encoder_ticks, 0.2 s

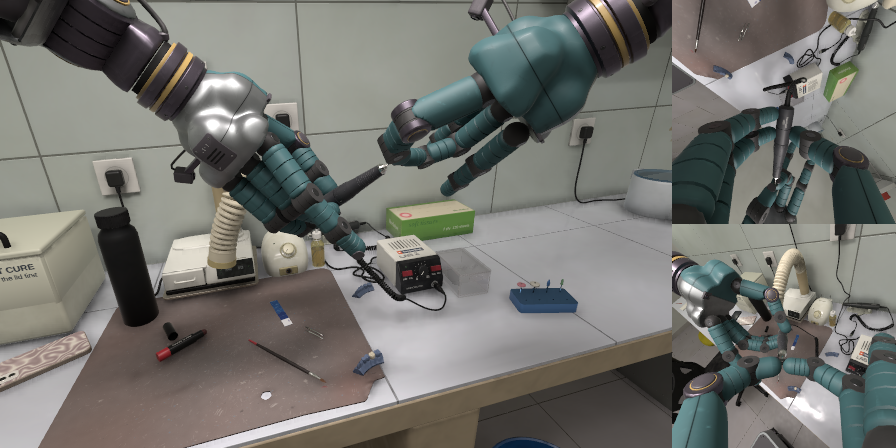R joints 13 35 12 128 129 25 -75, 704 14 1087, 54 62 -56, 57 -77 -30, 1, tips 0 -19 207, 37 150 219, 0 11 209, -37 150 219. L joints 52 66 63 92 142 -46 -11, 768 105 1029, 15 -72 -67, 90 -19 40, 20, tips 0 23 231, 37 -21 234, 0 -25 234, -37 -124 232. Torso joints 186. Camera 245 223 1198, 90 -23 -38, -26 -96 -4
2192,2447,2181,3505,3511,2335,1199,1,0,-19,207,37,150,219,0,11,209,-37,150,219,2637,2804,2760,3092,3665,1523,1928,20,0,23,231,37,-21,234,0,-25,234,-37,-124,232,186

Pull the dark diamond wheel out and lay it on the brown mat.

2191,2447,2181,3505,3512,2335,1199,0,0,-17,206,37,153,216,0,9,209,-37,153,216,2638,2804,2761,3093,3666,1523,1928,5,0,-2,220,37,-4,228,0,1,223,-37,-125,232,186
